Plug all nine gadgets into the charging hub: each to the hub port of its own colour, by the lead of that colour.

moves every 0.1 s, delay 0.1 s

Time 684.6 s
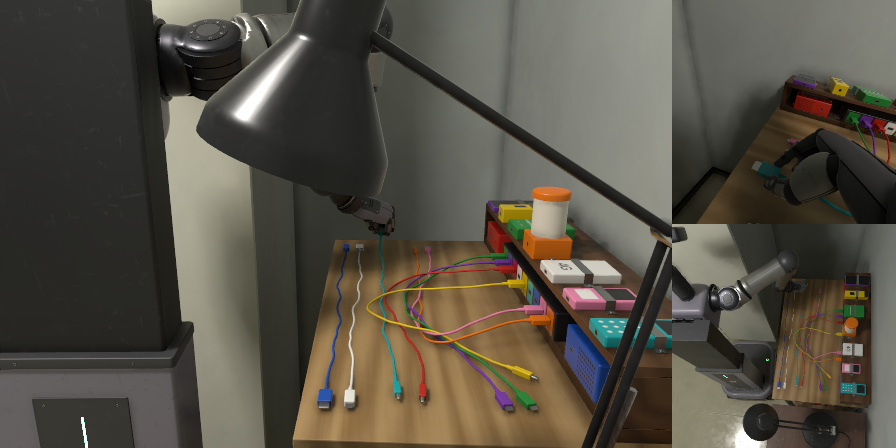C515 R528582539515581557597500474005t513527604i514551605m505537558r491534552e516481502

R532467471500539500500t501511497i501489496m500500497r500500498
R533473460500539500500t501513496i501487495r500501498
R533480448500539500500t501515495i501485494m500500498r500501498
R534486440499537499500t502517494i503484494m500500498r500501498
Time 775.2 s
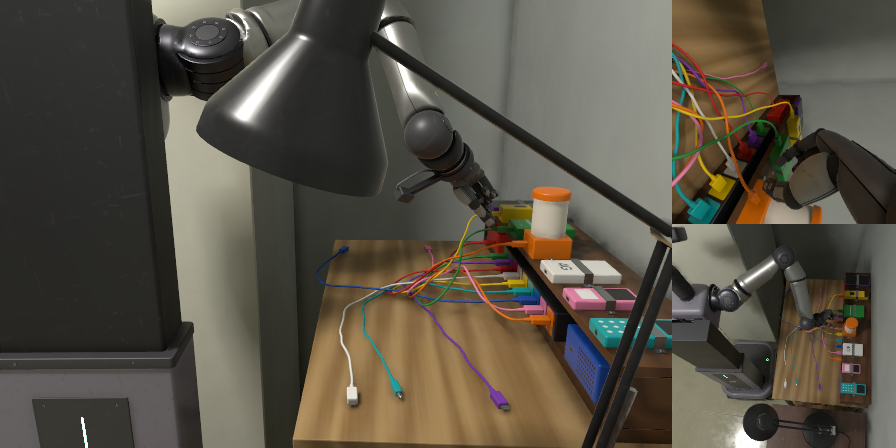C515 R564559465557580482531499595010t513523604i513556605m506537559r492534554e514469499

R480509416500539501500e517514473
R482514416500540500500m499500502
R483518417500541500500m499501501
R485521417499541500500
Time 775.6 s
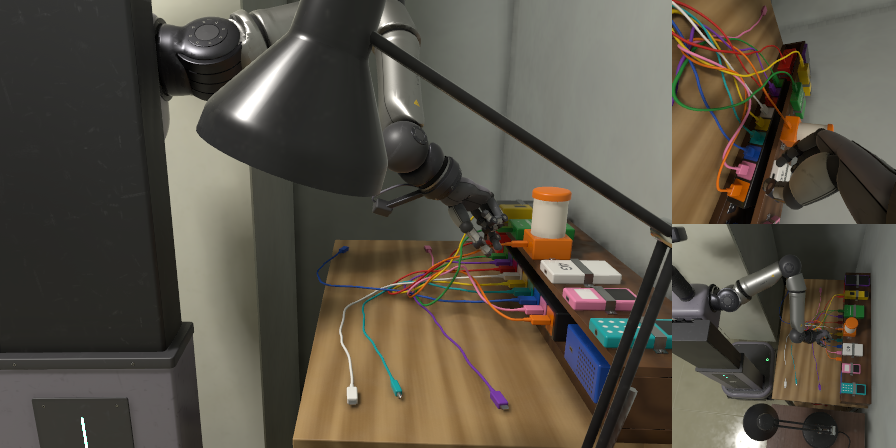C515 R558562438543581460569499573010t513523604i513555605m505536562r492534555e519473491

R486523418500541501500
R487524423500538501500
R488527431500533500500
R490531446499524500500
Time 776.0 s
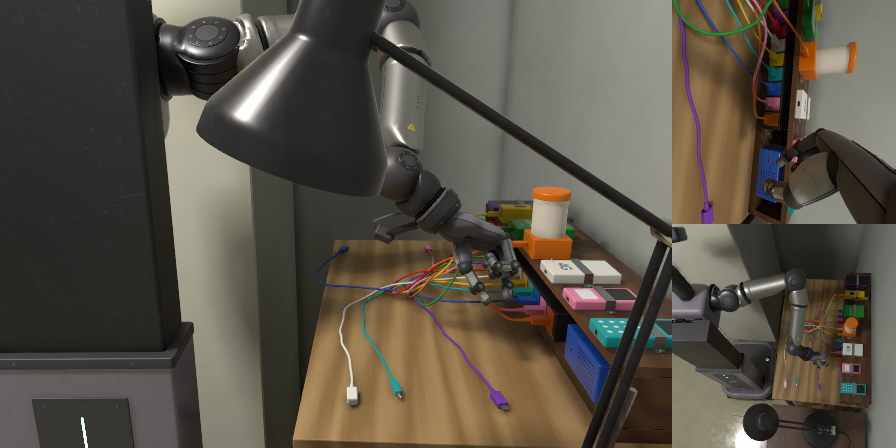C515 R553570412521581446593500537010t513523604i513556605m505537562r492534555e524482481

R493534461499515500500
R494536474
R496534483
R497524490
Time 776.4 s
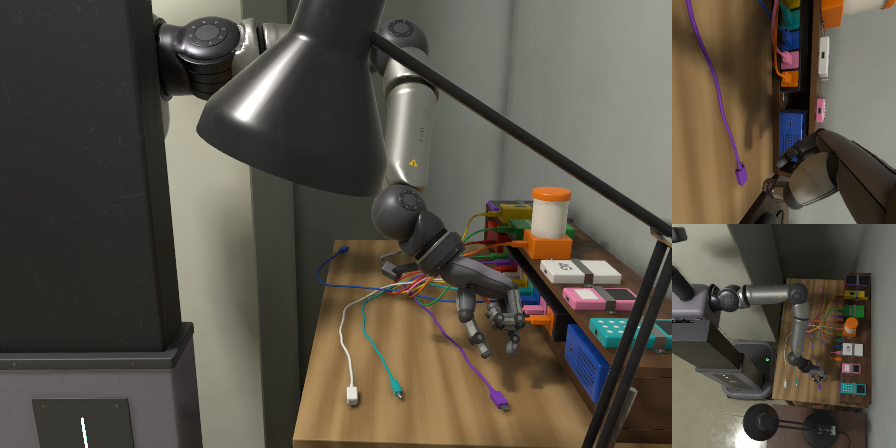C515 R550581398512581443598500520010t513523604i513556605m505537562r492534555e526492471

R498513496
hold
hold
hold
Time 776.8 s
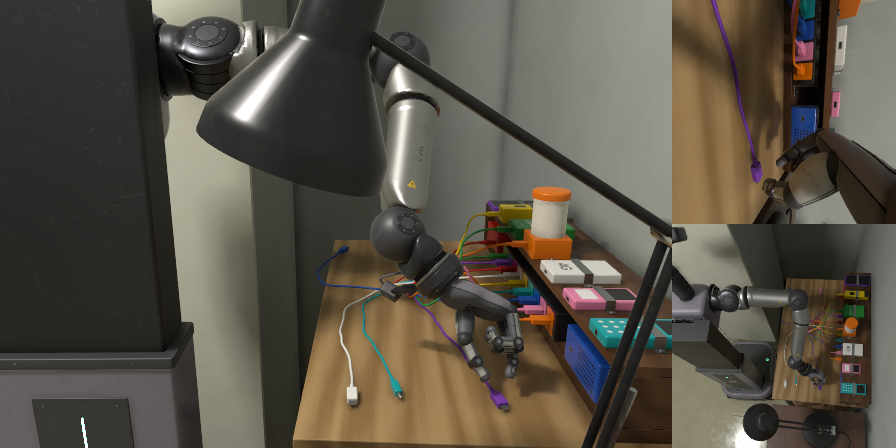C515 R549585396512581442598500520010t513523604i513556605m505537562r492534555e526496466

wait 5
R500505501
R500511501
R500516502
R499517501500500499500
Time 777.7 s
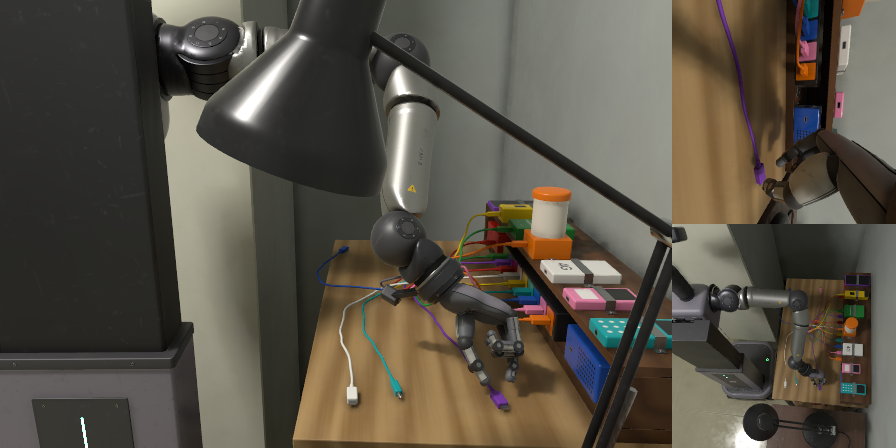C515 R550588396512581442598500520010t513523604i513556605m505537562r492534555e526497466

R499513501
hold
hold
hold
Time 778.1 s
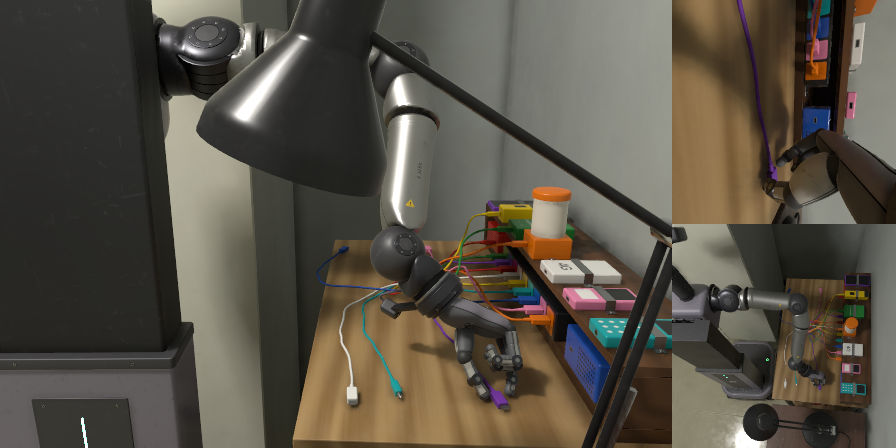C515 R550592396512581442598499520010t513523604i513556605m505537562r492534555e526499463

hold
R499500501500500501500t500503501i500496500
R498501501i500495500
R498501501t499504500i500495500
Rt500506500i500494500
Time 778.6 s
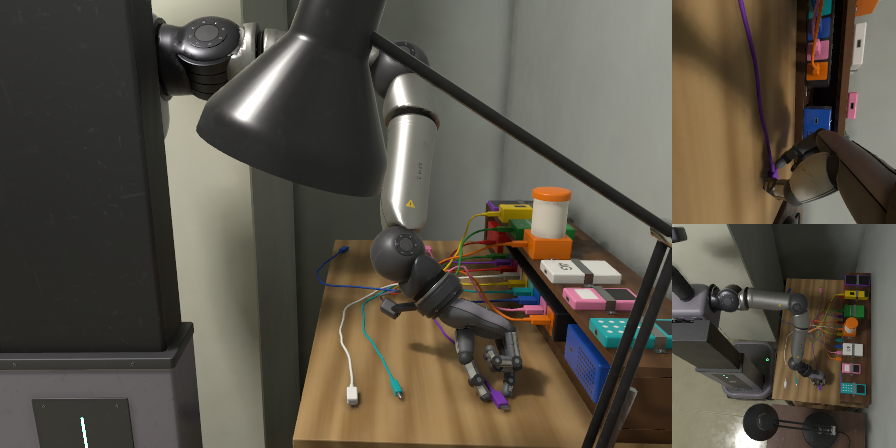C515 R549592397512581442598500520007t512525605i513552606m505537562r492534555e526499463

Rt500506500i501494500
R499499501t500505500i501493500
R500489500t501505498i502492497
R502476500t502512495i503486494m500500498r500500498
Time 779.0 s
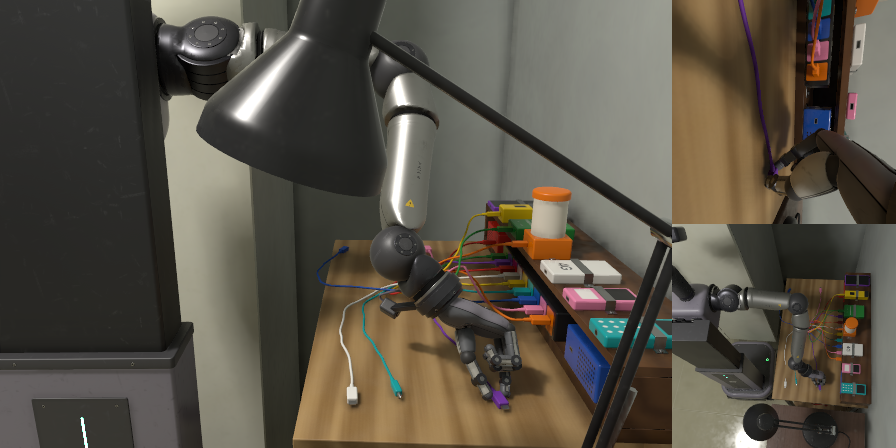C515 R549592397512581443598500520003t512528605i513550607m505537562r492534555e526499463

R504463500t502515494i503485493m500500497
R504455503500499500500t501511497i500492497r500500498
R504454512500496500500t501508498i500494498m500500497r500500498
R505456524500493500500r500500498e497470528
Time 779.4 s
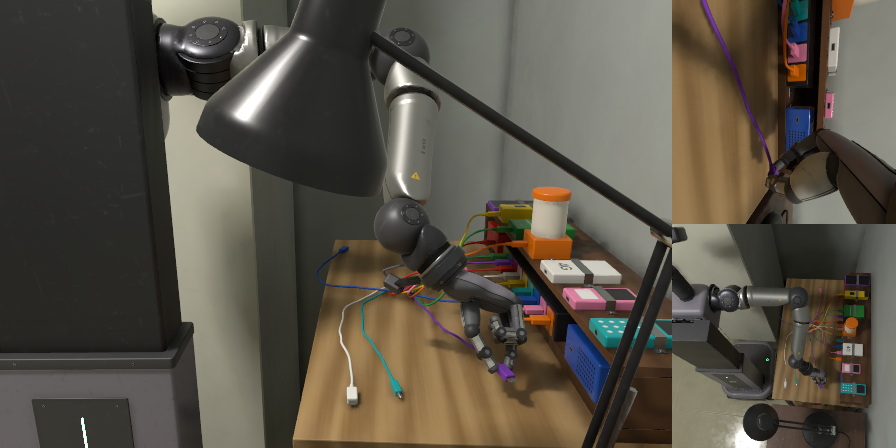C515 R551581397512581443598500521002t512528605i514549606m505537559r492534553e526495468

R505464543500488500500i501493497m501500497r500500498
R503473560500483500500r500500498
R502479572500480499500
R502482578500478500500t502509497i501492497m500500498r500500498
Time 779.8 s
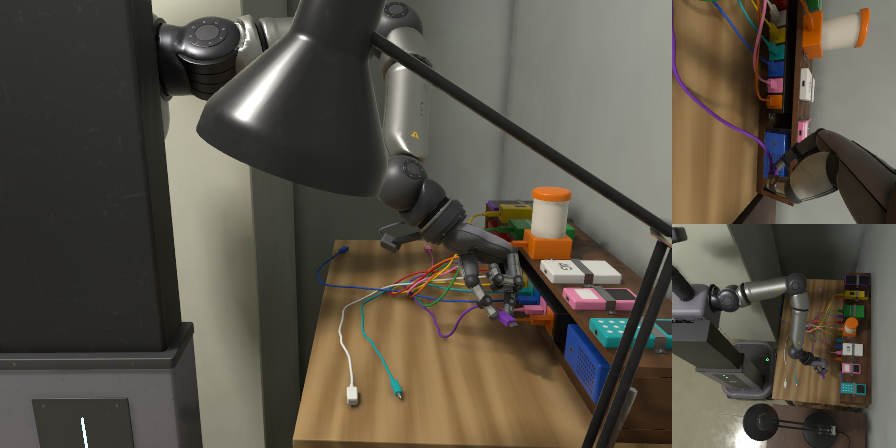C515 R553570410519581445594500534002t512528605i513549605m506537556r492534550e525485478

R502483579500478500500t502511496i501490497m500500498r500500498e482466536
R502483579500477500500t503512496i502488497m500500498e479466534
R502483579500477500500t502514495i502487495m500501498r500501498e476467533
R502483578500477499500t502511496i502488495e474470532
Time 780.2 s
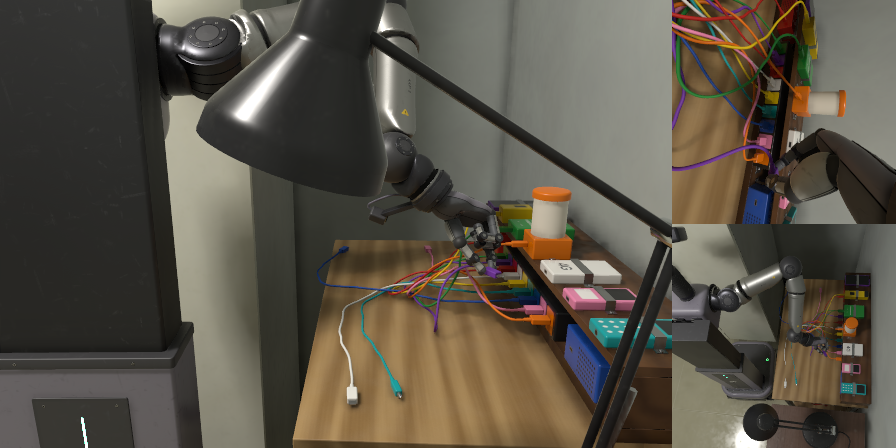C515 R555565436532581451583500555002t513529604i513549606m506537554r492534548e520474490

R503485579500478500500t501507498i501492497e473473530
R503488579500478500500r500501500e473476527
R505492579500478500500i501493498
R506495579501478500500
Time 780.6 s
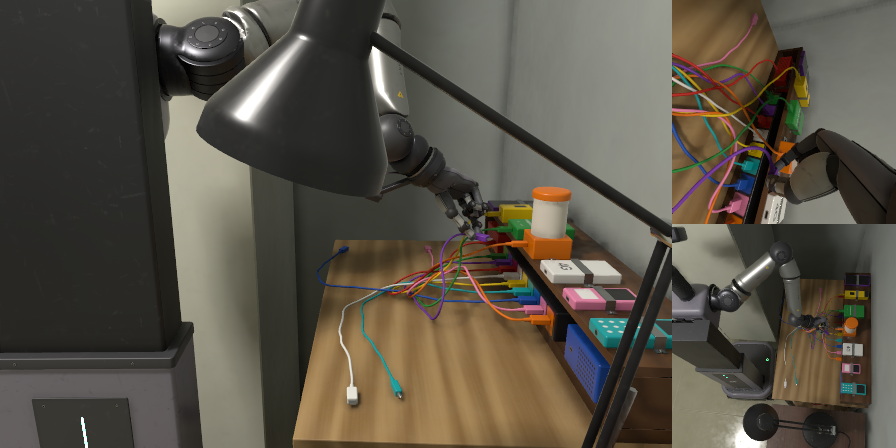C515 R557560461544581460567500574003t513528604i513549605m506538553r492536547e511465500

R507499579501478500500
R508502579501479500500
R509505579500479500500
R509506578500479500500
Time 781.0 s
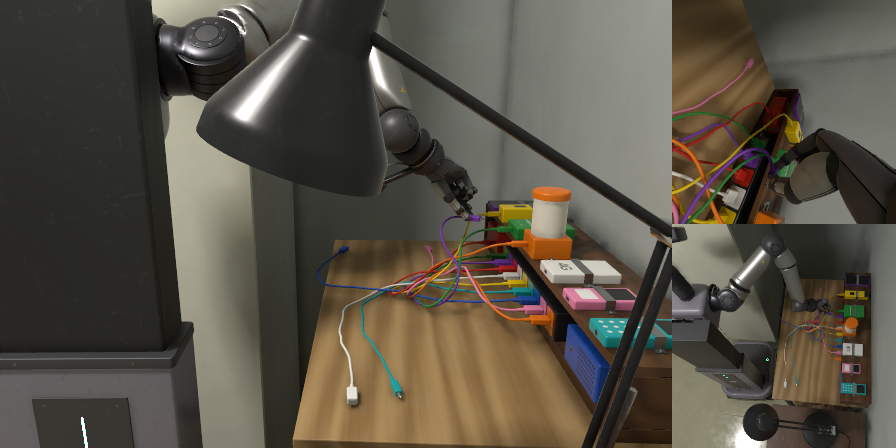C515 R560560487552581472548500588003t513528604i513549605m506538553r492536547e504461507

R509507578500479500500e494504509
R510507578500479500500t501510497i501491497
R510507578500479500500t501508498i501492498
R511507576501479500500t502509497i502491497
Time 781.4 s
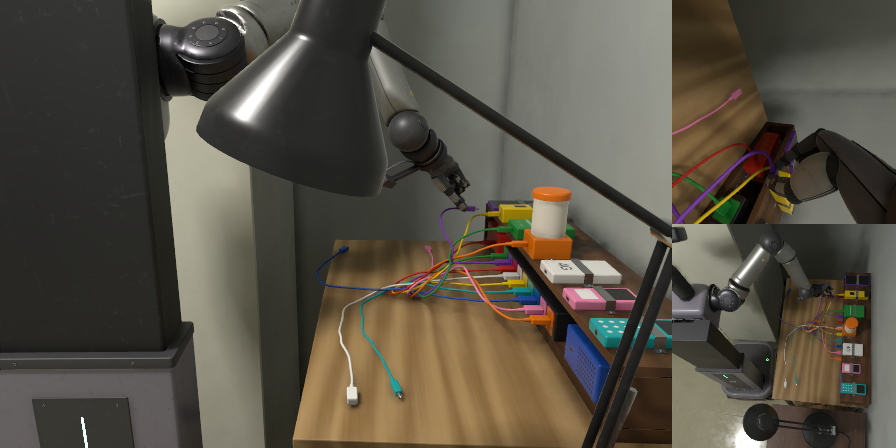C515 R564563512557581484526500597003t512528604i513549605m506538553r492536547e501461511

R513507569501481500500t502511496i502489496
R517508558501484499500t502513496i502487496
R522510538t503515495i502486495
R525510520t503517494i502485494r500500499
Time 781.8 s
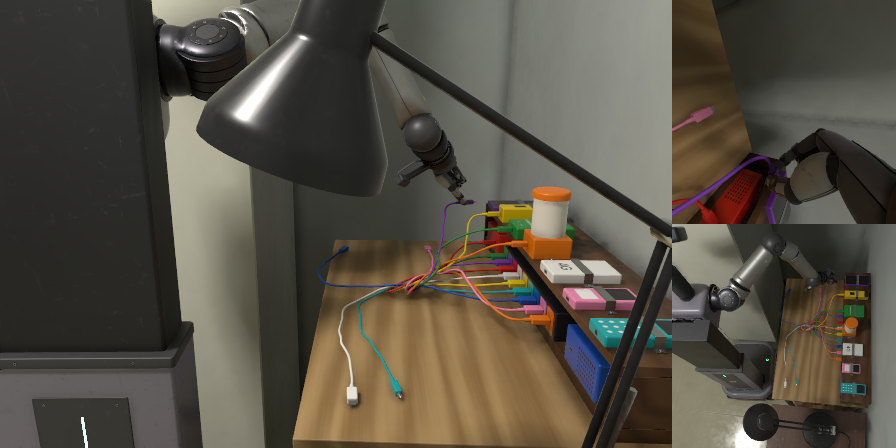C515 R569566534559581496506500600002t512528604i513549606m506538553r492536547e503466512

R520507507500498500500i503484493
Rt503515495i503487495
Rt502510497i501492497
R500500499t502508498i499494498
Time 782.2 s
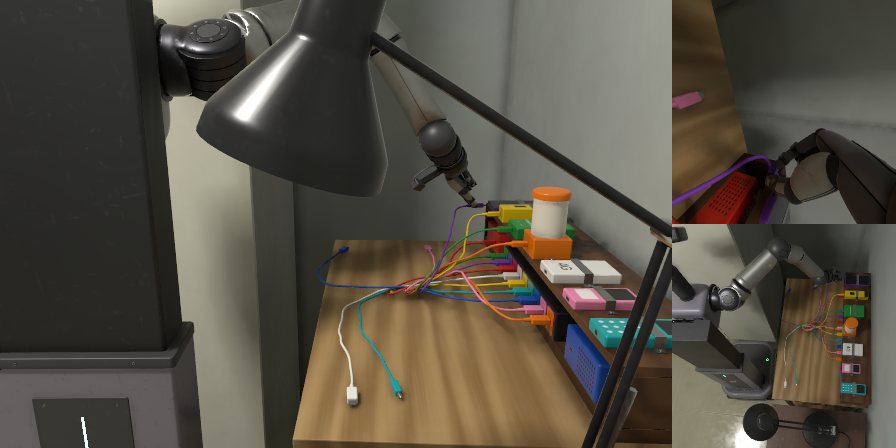C515 R575568537559581498503500600002t512528604i515548606m506538553r492536547e507471510

Rr500500501
Rt503508498
hold
R499499500501500500500
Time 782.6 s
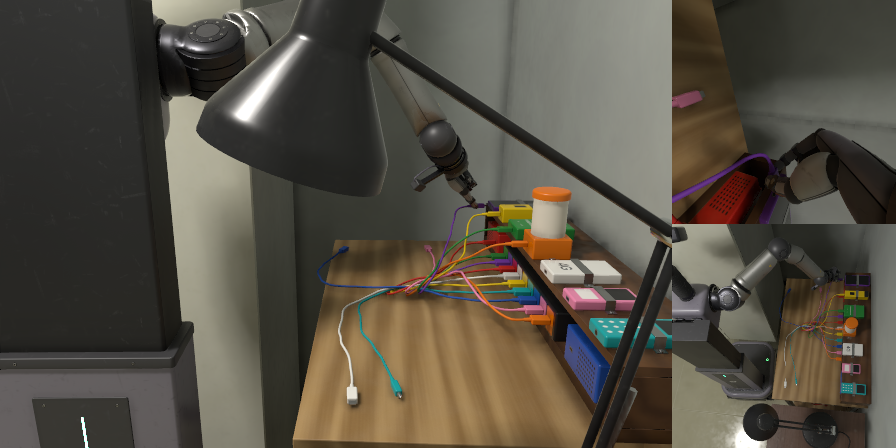C515 R575568537559581498503500600003t513528604i513549606m506538553r492536547e507471510

R499499499504502502500
R501499498508503504500
R501499498508504504500
R502499498
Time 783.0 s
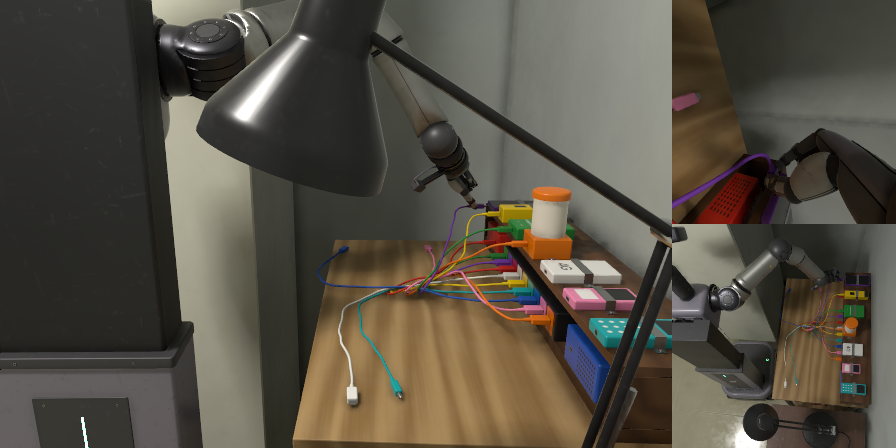C515 R575569537557582501505495600003t513528604i513549606m506538553r492536547e508471509

R503499499
R504499500
R505500500
R505500499
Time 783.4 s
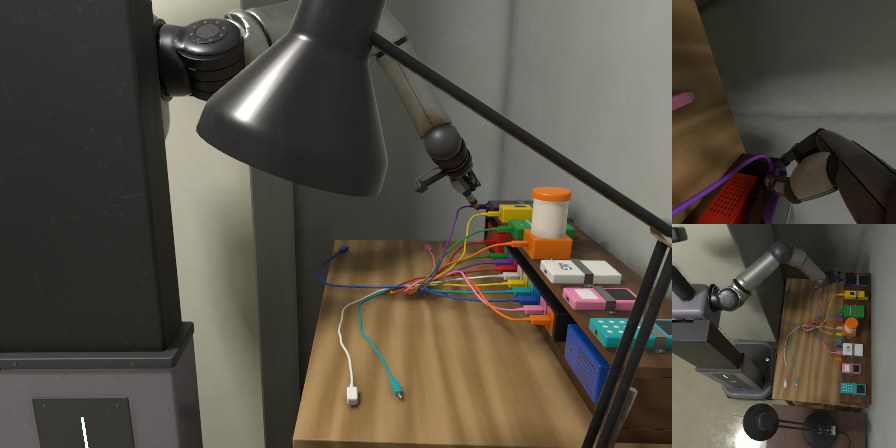C515 R576569537556583502507492599003t513528604i513549606m506538553r492536547e510472507

R504500499
R503500499t499508498
Rt499510497i502491497
Rt499512496i502489496
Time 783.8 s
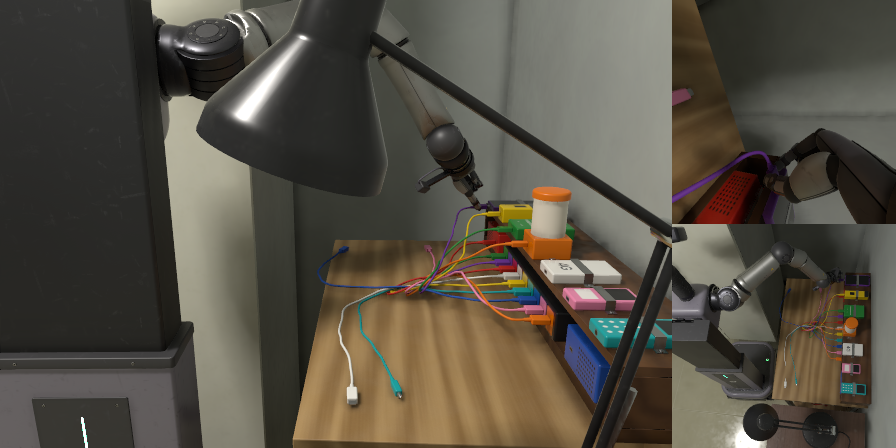C515 R577569537556583502507492599003t515528605i513549606m506538553r492536547e511473507

Rt499513495i502488495
Rt499515495i502486495r500500499
R501499499501500500500t500521491i503481491
R501499498505500500500t501527488i504475487
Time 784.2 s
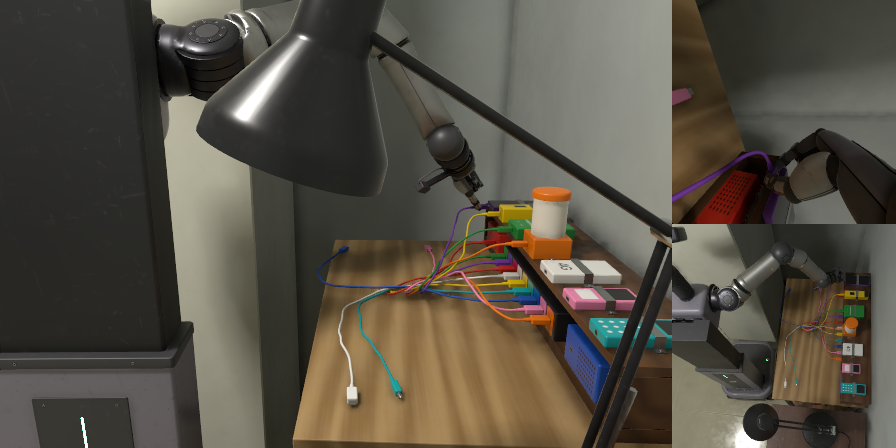C515 R577569536556583502507492599002t515529604i514549605m506538553r492536547e511473506

Rt501527487i504474486
R502499500496500500500
R502499501491500500500
R503499500494500500500
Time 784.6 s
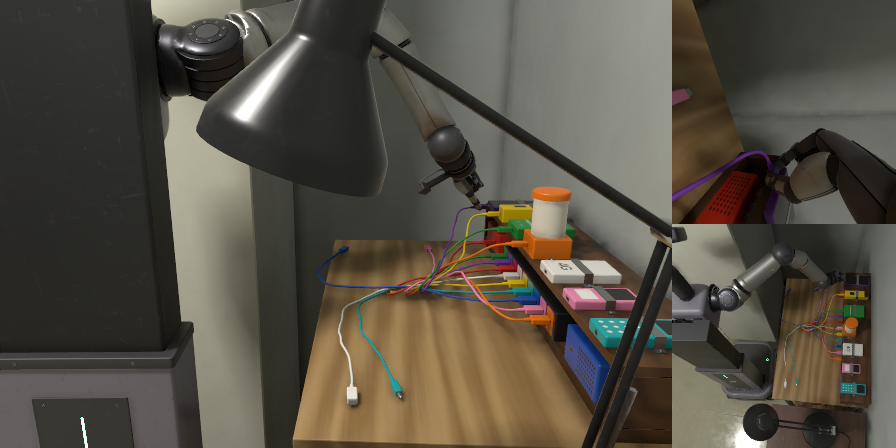C515 R578569536555583503507491599001t514529604i514548605m506538553r492536547e511473506

R503500499500500499500
R503500498503500499500
hold
hold
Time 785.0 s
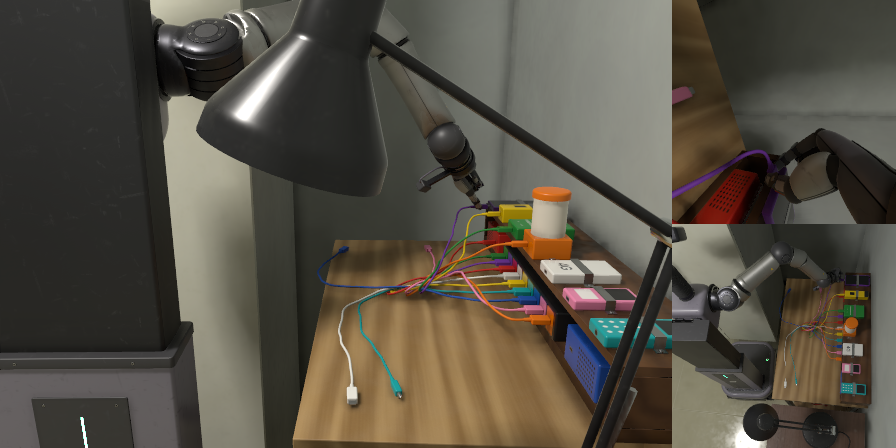C515 R578569536556583502507493600001t514530604i514549605m506538553r492536547e511473506

hold
R503501498508500499500
R504502497513500499500t502533482i506468480
R505502498507500500500t503534480i507466478
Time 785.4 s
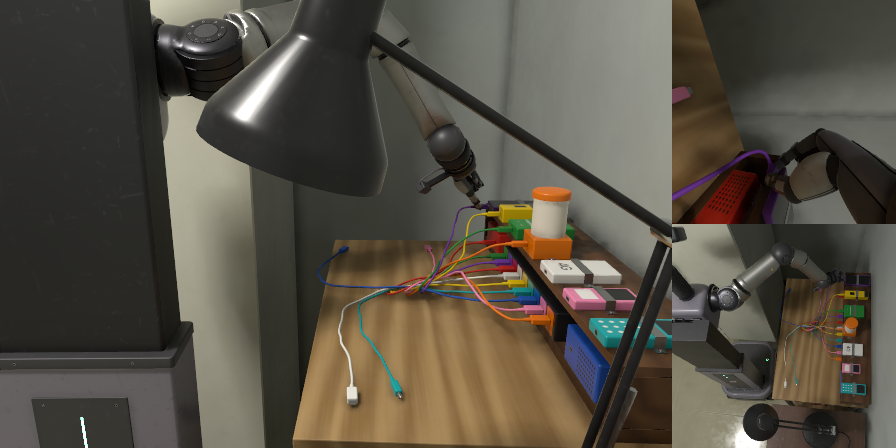C515 R578569536556583505506489599001t514530604i514549605m506538553r492536547e511473506

R505501500495500500500
R505499502484500501500t503534480
R504497502481501500500
R504497500491501500500
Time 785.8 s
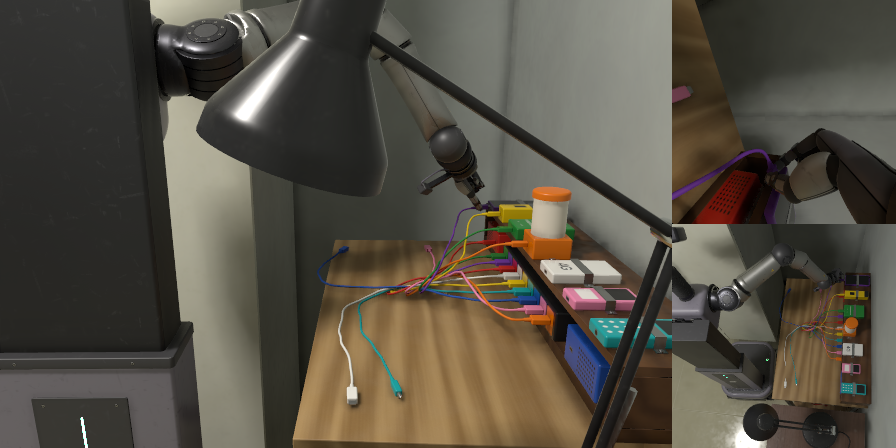C515 R578569536555583502506493600001t515530604i513548605m506538553r492536547e512474506

R503499498504501499500
R503500497509500499500
hold
hold
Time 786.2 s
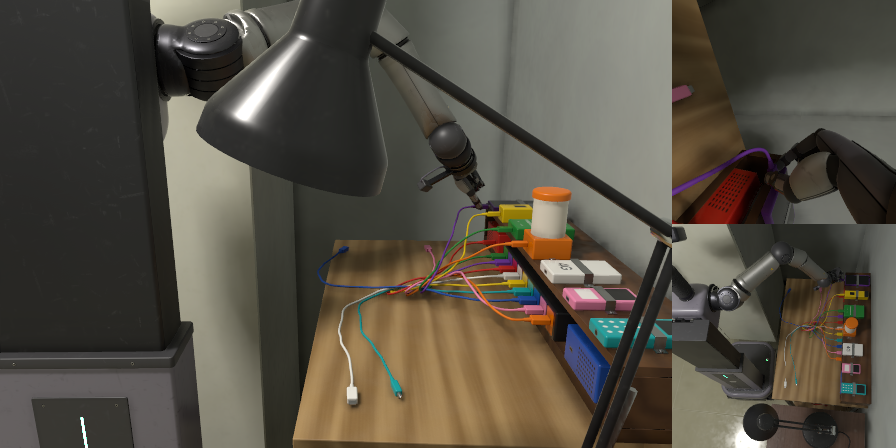C515 R578569536555583502507493600001t516530604i513549605m506538553r492536547e511473507

R503500498
Rt500534480
hold
R503501497504501500500
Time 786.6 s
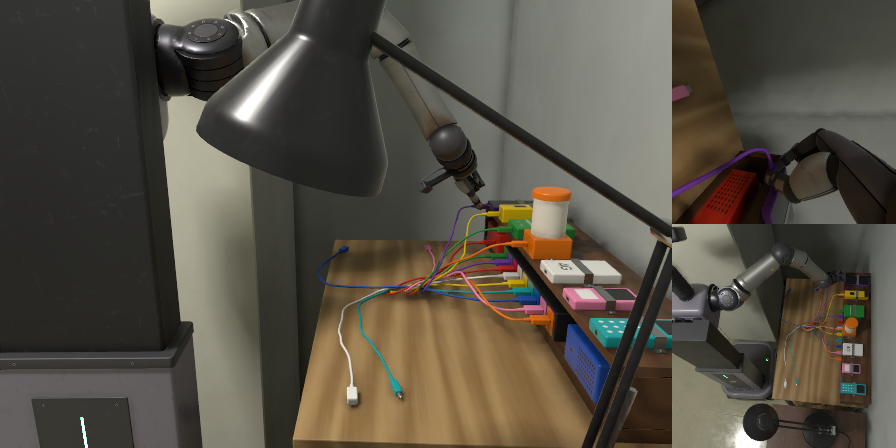C515 R578569536556583504506491599001t515530604i513549605m506538553r492536547e511474506

R503502496511501499500
hold
R504501498500500499500e503501496
R504500500488500500500
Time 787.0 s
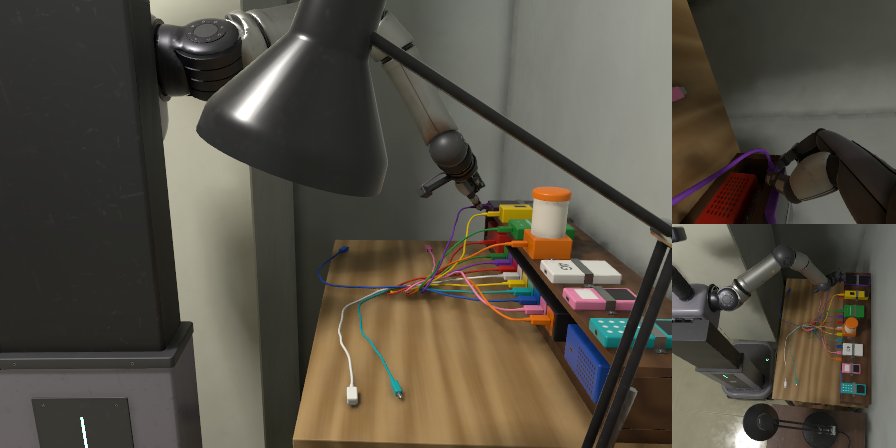C515 R578569536556582511507483598001t514530604i513549605m506538553r492536547e513475504

R504498501480500501500
hold
R504498499498501500500t501533481i508465477
R504500497507501499500
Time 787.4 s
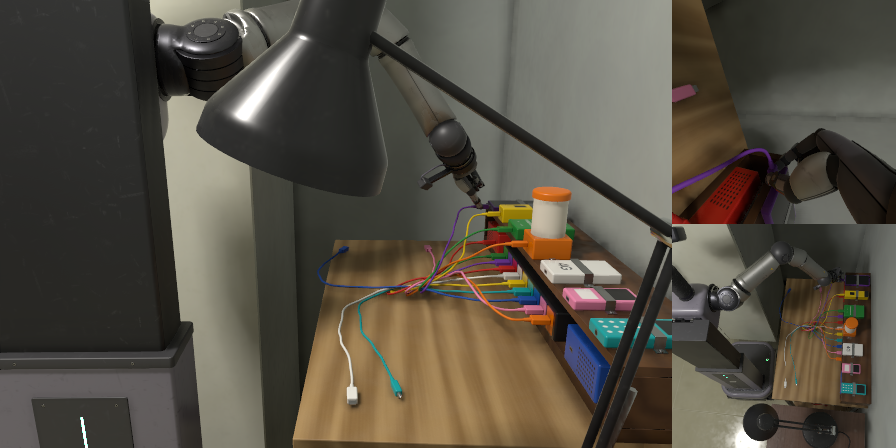C515 R578569536555584497506499600001t514530604i513549605m506538553r492536547e511473507

hold
hold
R504500498502500499500
hold
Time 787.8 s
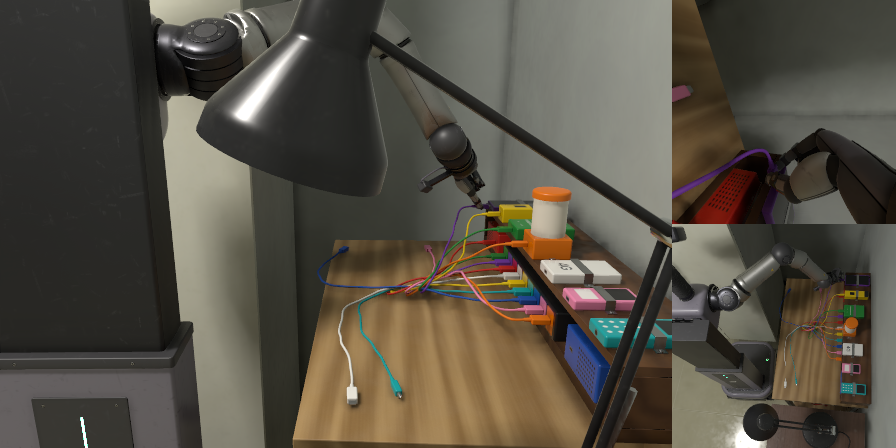C515 R578568536555583503507492599001t514530604i514549605m506538553r492536547e512473505

hold
hold
R504502497507501499500
R504502496512501499500
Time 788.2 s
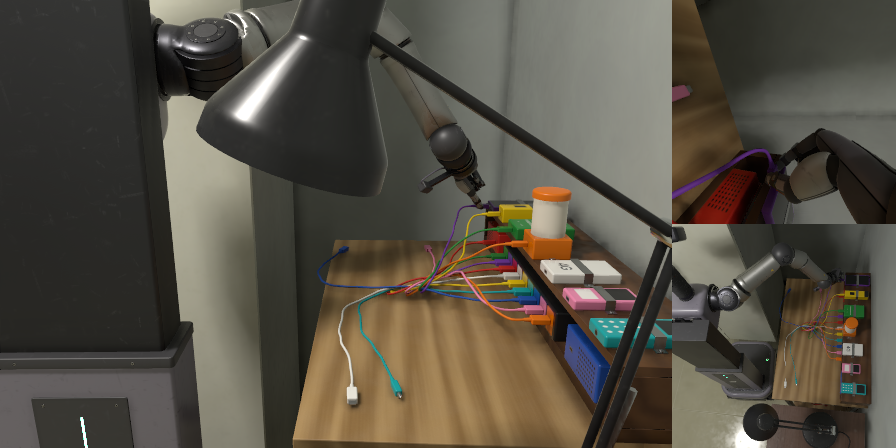C515 R578568536555583504506491599001t514530604i514549605m506538553r492536547e512473505

R504502497506500499500
R505501499494500500500
R505500501484500500500
R505499501481500501500
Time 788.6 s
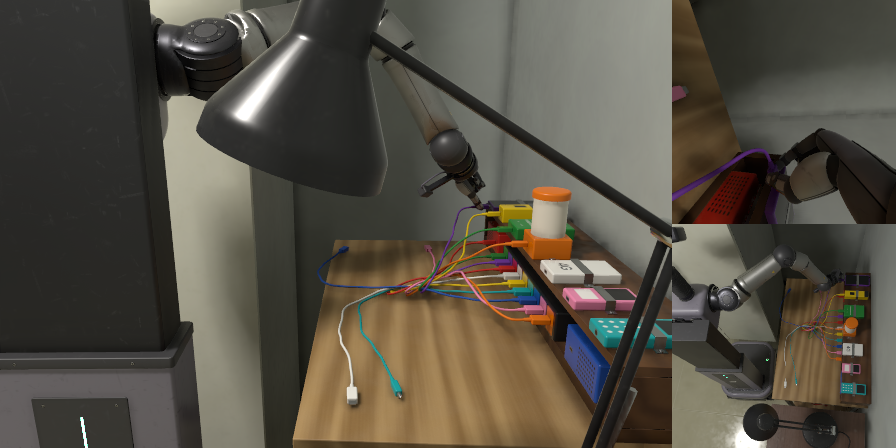C515 R578569536556583507506487599001t514530604i514549605m506538553r492536547e513474504

R505499500491501500500
R505499497503501499500
R504500496508501499500
hold
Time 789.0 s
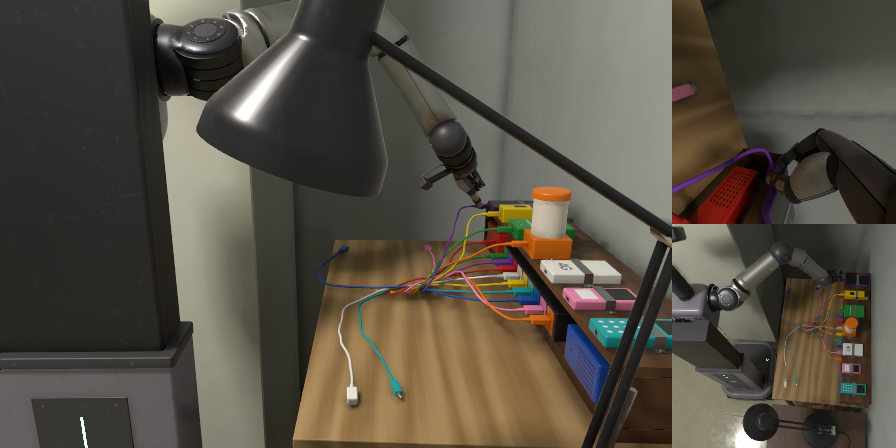C515 R578568536555583500507495600001t514530604i514549605m506538553r492536547e511473507

R504501498503500499500
hold
hold
hold
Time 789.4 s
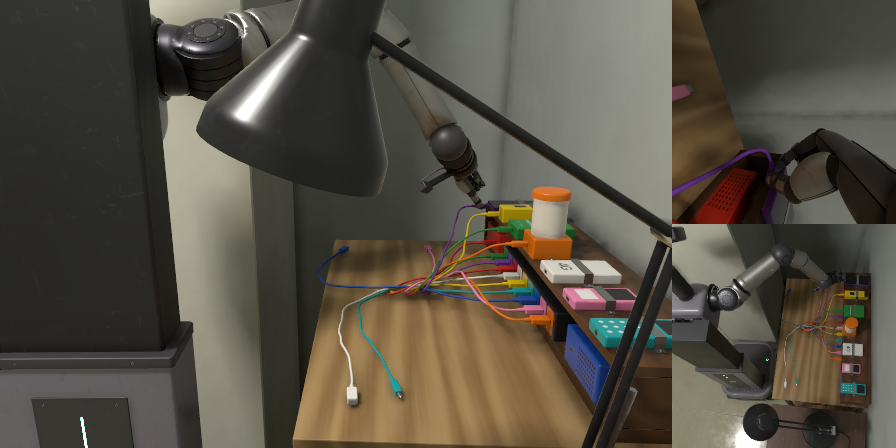C515 R578568536556583504507491599001t514530604i514549605m506538553r492536547e512473506

R505502497507500499500
R505502496512500499500
R505502497506501499500
R506501499494501500500
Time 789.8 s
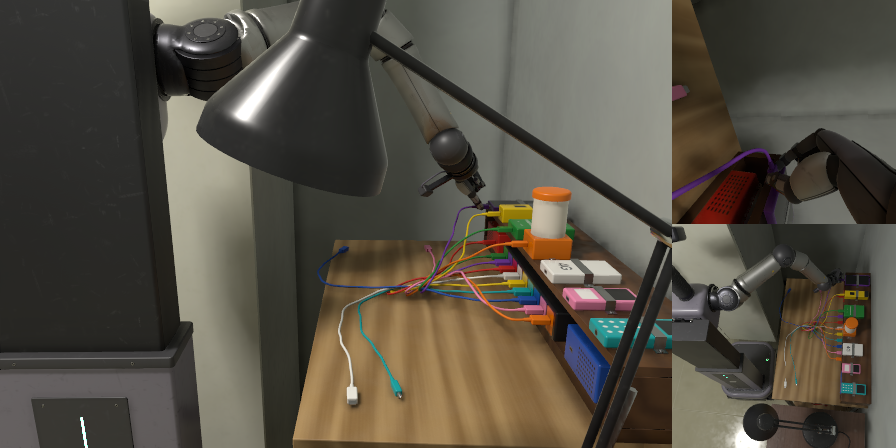C515 R578569536556582510506484599001t514530604i514549605m506538553r492536547e513474504

R505500501484501501500t500533481i507465476
R505499502481500501500
R505499500491500500500
R505500498503500499500
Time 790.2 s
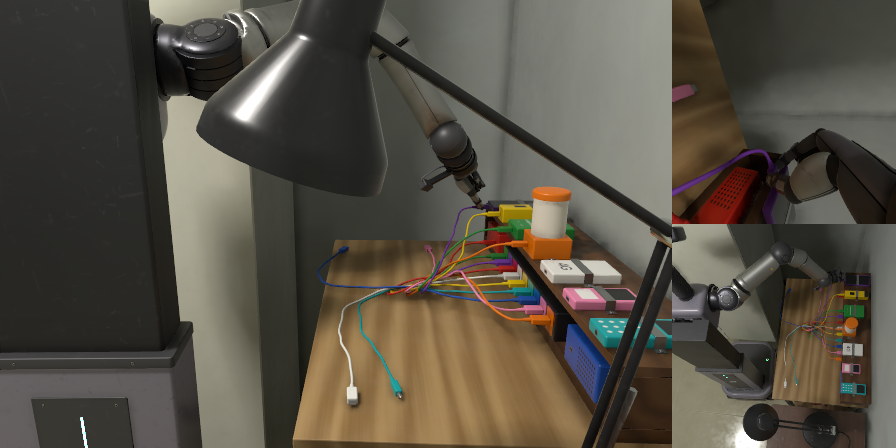C515 R578569536555584498506498600001t513530604i514549605m506538553r492536547e511473506

R505501497508501499500
R505501497507501499500
hold
hold
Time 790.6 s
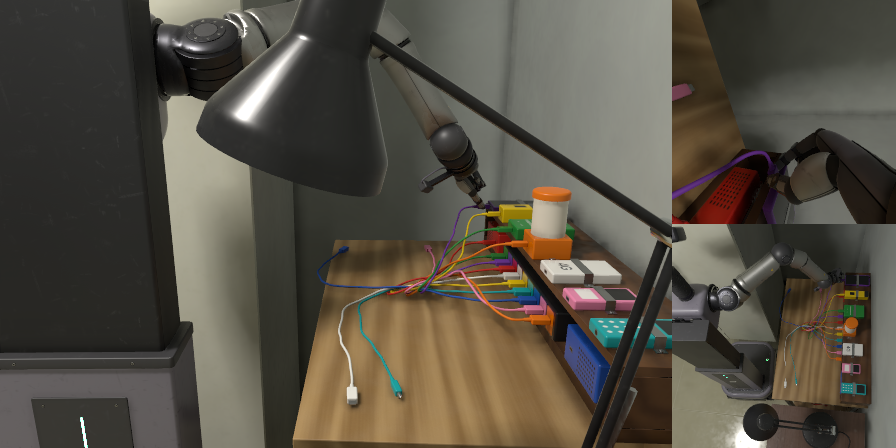C515 R579569536555583503507492599001t511530604i514548605m506538553r492536547e512474506

hold
hold
R505501499507500499500
R506502499512500499500t504534481i506466477
R507502499506500499500
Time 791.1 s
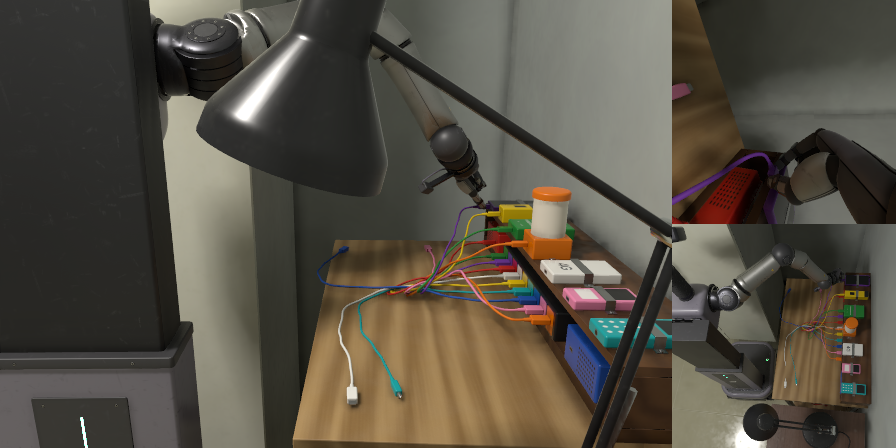C515 R579569536555583505507490599001t510530604i514548605m506538553r492536547e512474505

R508501501494500500500
R507500503484500500500t506534481i506467478
R507499504481500500500
R506499502491500500500
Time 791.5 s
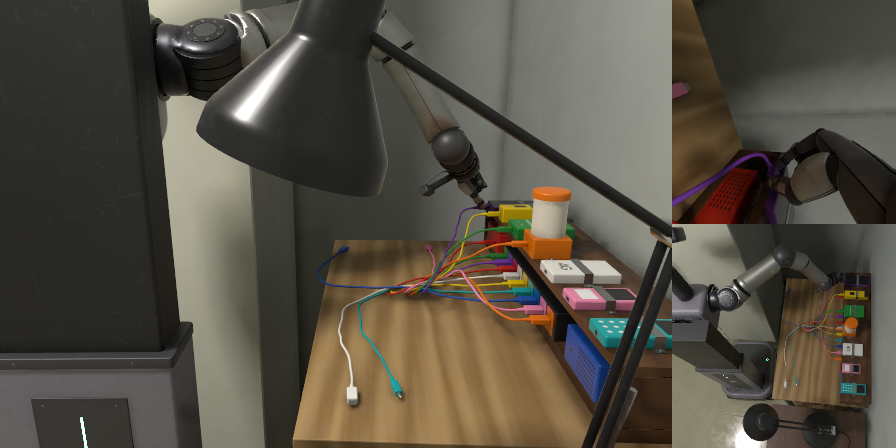C515 R579569536555583505507490599001t510529604i515547605m506538553r492536547e512475505

R506500500503500499500
R504501499508500499500
R502501499t506536480i506469480
R501501500
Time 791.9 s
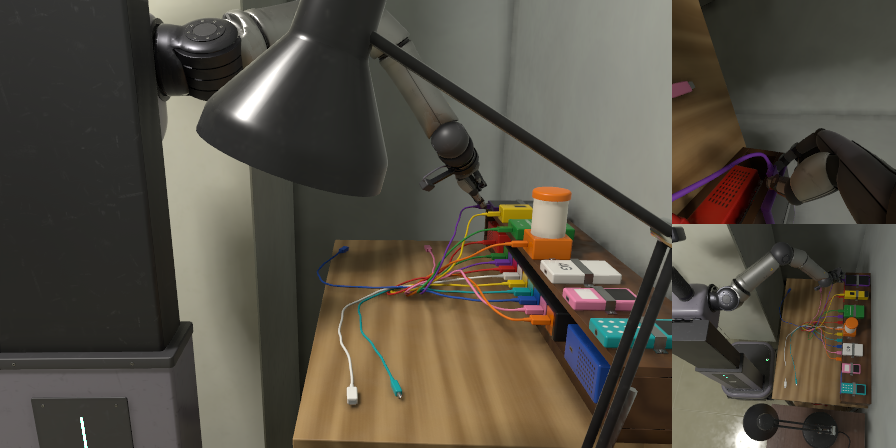C515 R579569536555583501507494600001t511528604i515546604m506538553r492536547e511474506

hold
hold
hold
R504501500507500499500
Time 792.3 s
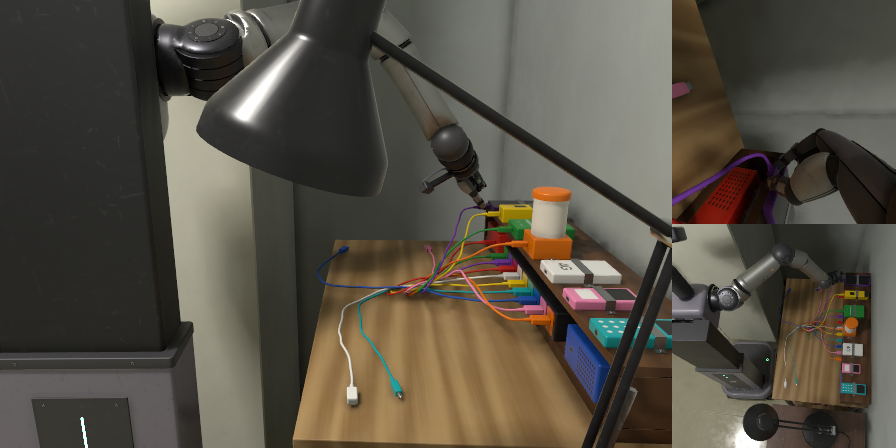C515 R579569536555583503507491599001t511528604i514547605m506538553r492536547e512474506

R506502499512500499500
R507502500506500499500
R508502501495500500500t507536480
R508501503484500501500
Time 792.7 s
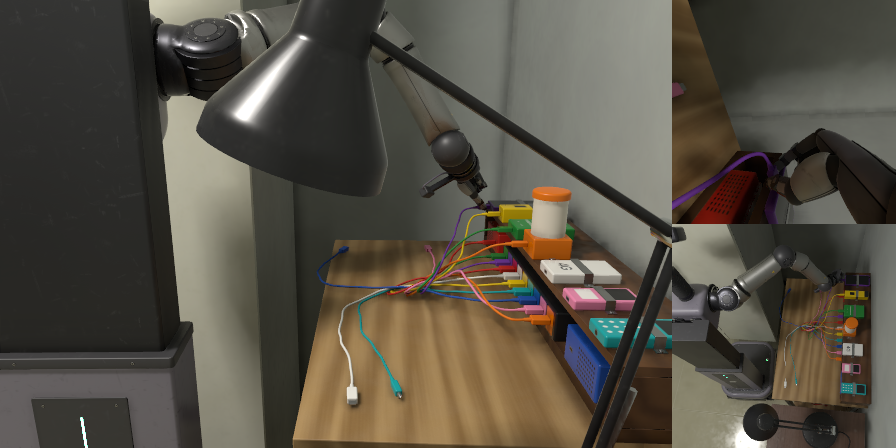C515 R579569536556582510507484598001t511528604i514547605m506538553r492536547e513475504

R507500504481500501500
R507500501491500500500
R506501498504500499500
R503501498509500499500
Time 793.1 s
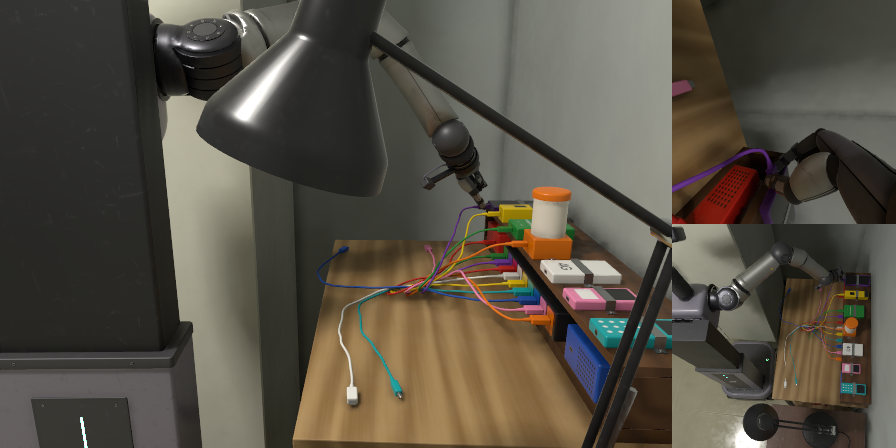C515 R580569537555584497507499600002t514528604i514547605m506538553r492536547e511474507

R501502499
Rt505537479
hold
hold
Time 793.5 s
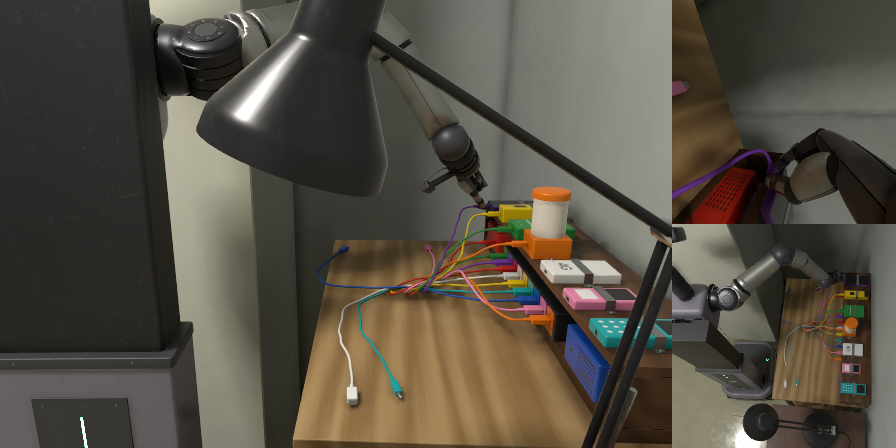C515 R580569536555583504507491599001t513528604i514547605m506538553r492536547e512474506

hold
R501500500t503520492i503482492
R499499500t500499500i500499500
Rt500498500i500501500
R499497500t500498500i500502500
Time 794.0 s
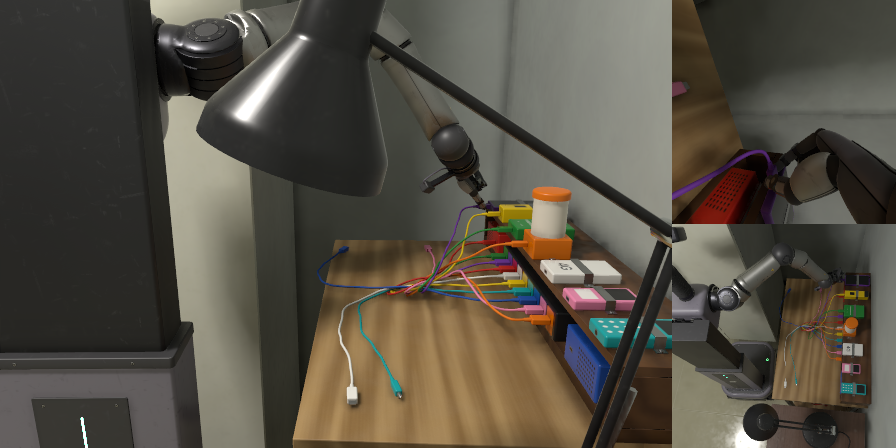C515 R579569537555583504507491599004t513526604i514548605m506538553r492536547e511474506

R494489500t500498500i500504500
R487479500500501500500t500496500i500506500m500500502r500499502
R478473500503504503500i499506500m500499505r500499504e486471500
R471473500506510508500t500498500i499503500m500500505r500500505e485467497
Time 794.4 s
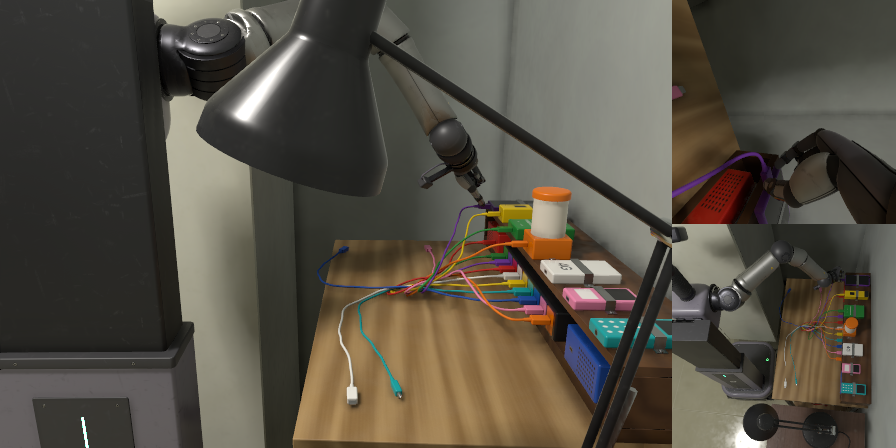C515 R578565537555583503507491599009t513523604i514553605m506538554r492535547e510471507

R465480499511518515500i499501500m499500505r500499505
R460487498514524521500t500501500r500499504
R456493496517529525500r500499504
R454495496518531527500m500500502
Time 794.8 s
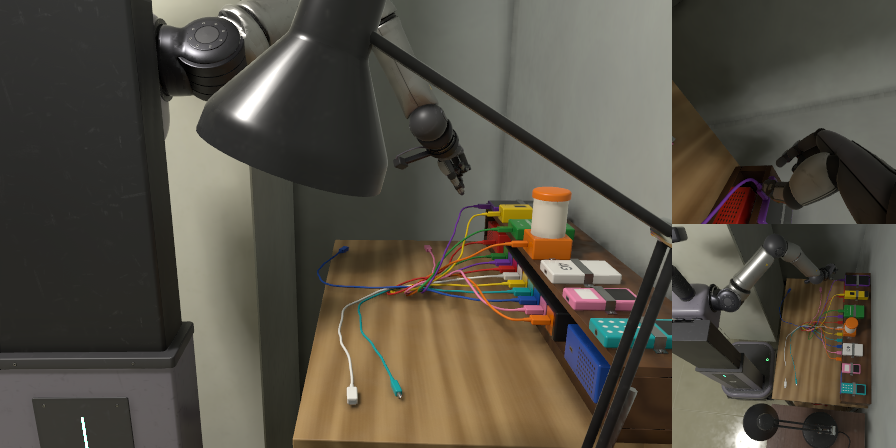C515 R566559536542591504528482594011t513522604i513555605m505538559r492534553e505461506

R453496496519532527500
R453498496519532527500
R453501496520533525500
R452505496521534523500m500499501
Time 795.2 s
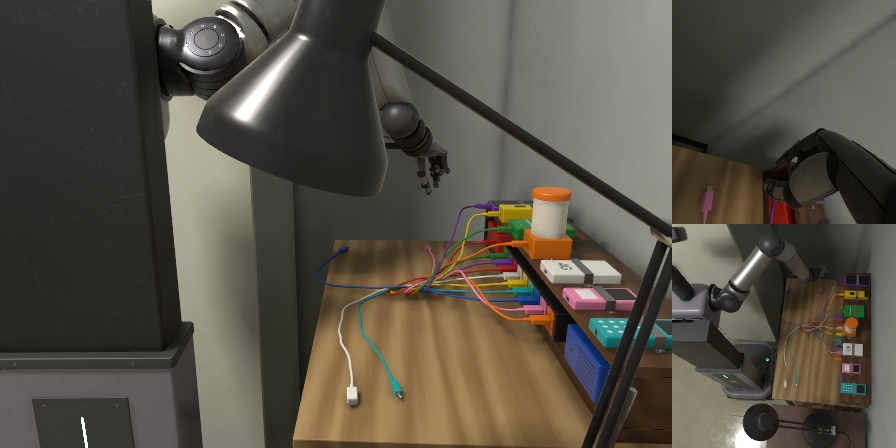C515 R551559536517597514565478573011t513523604i513555605m505537561r492534555e503454501

R451509495521536519500
R450513495520538516500
R450517495520539513500m500500501
R450520494519540512500
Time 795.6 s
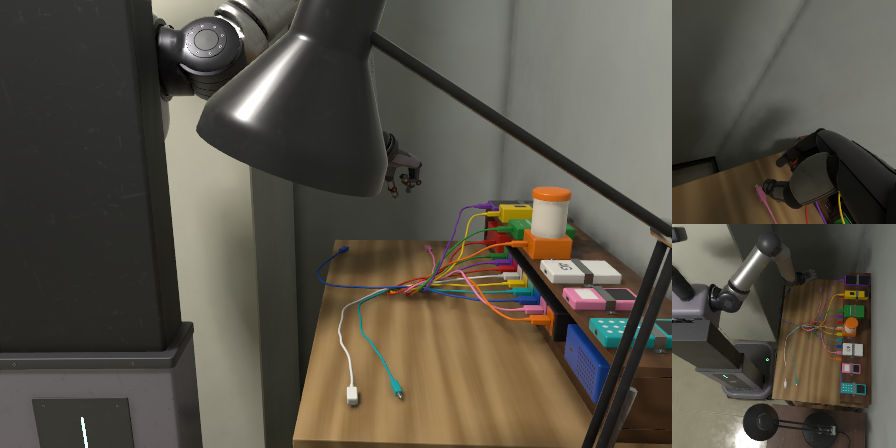C515 R535562535506594533591482536010t513523604i513555605m505537562r492534555e502453501

R450521494519541511500
R450521494518540510500
R452522494517538509500
R456524494515533508500
